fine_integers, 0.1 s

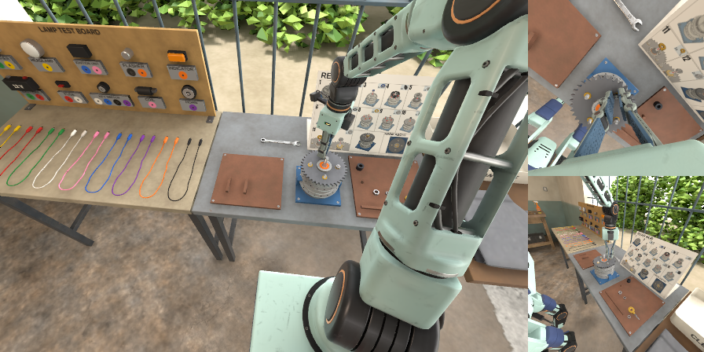R 516 -1 135, 0 0 -100, 87 -49 0, 12. Base. Camera -8 143 710, 57 6 -82, 11 -99 0
51650,-128,13524,27148,15783,-37,1240,0,0,0

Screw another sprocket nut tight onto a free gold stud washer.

51810,-211,13525,28984,12093,-39,938,-3,13,1
